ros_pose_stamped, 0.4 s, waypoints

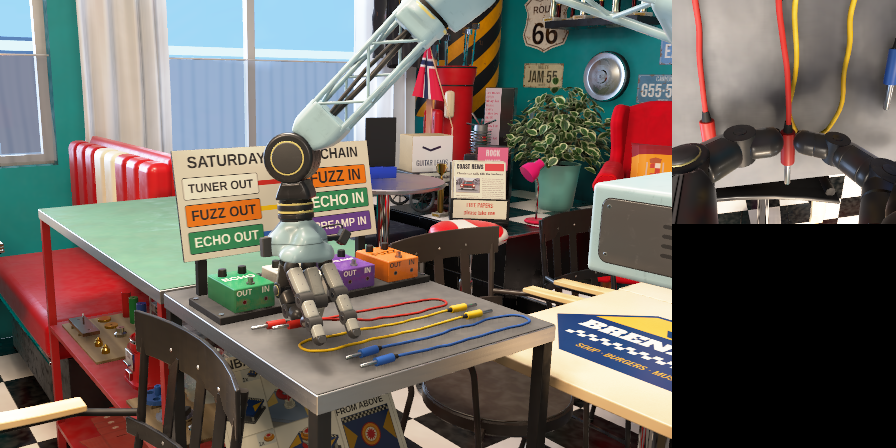R 746 140 31, -10 1 -99, -98 15 10, 8, tips 0 -13 157, 30 120 161, 0 19 159, -30 120 161. Camera -167 787 436, 77 -61 -21, -62 -79 1
pose: {position: {x: 0.7461, y: 0.1402, z: 0.0308}, orientation: {x: 0.652, y: -0.756, z: -0.038, w: 0.034}}
gripper: {position: 0.0082}
thumb: {thumb_x: 0.0000, thumb_y: -0.0129, thumb_z: 0.1572}
index: {index_x: 0.0303, index_y: 0.1199, index_z: 0.1612}
middle: {middle_x: 0.0000, middle_y: 0.0186, middle_z: 0.1592}
ring: {ring_x: -0.0303, ring_y: 0.1199, ring_z: 0.1611}

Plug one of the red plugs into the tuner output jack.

pose: {position: {x: 0.7588, y: 0.1107, z: 0.0615}, orientation: {x: 0.453, y: -0.887, z: -0.078, w: 0.041}}
gripper: {position: 0.0008}
thumb: {thumb_x: 0.0000, thumb_y: -0.0104, thumb_z: 0.1560}
index: {index_x: 0.0303, index_y: 0.1193, index_z: 0.1608}
middle: {middle_x: 0.0000, middle_y: 0.0137, middle_z: 0.1575}
ring: {ring_x: -0.0303, ring_y: 0.1193, ring_z: 0.1608}
